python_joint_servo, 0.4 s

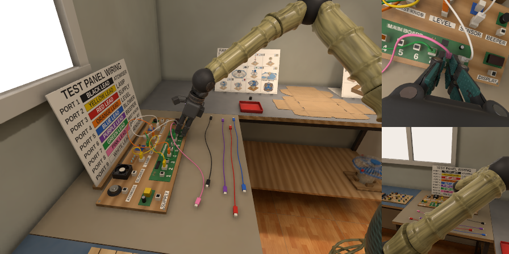R joints 146 46 20 112 -78 -42 43, 757 -368 37, 37 2 -93, 4 -100 0, 11. Torso joints 459. Camera 600 305 462, 15 -85 -51, -98 -17 0
arm.servo_j([2.545, 0.796, 0.350, 1.948, -1.360, -0.727, 0.757])
arm.gripper.move(0.011)
torso.move(0.459)

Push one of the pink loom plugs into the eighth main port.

arm.servo_j([2.537, 0.801, 0.360, 1.943, -1.347, -0.743, 0.743])
arm.gripper.move(0.000)
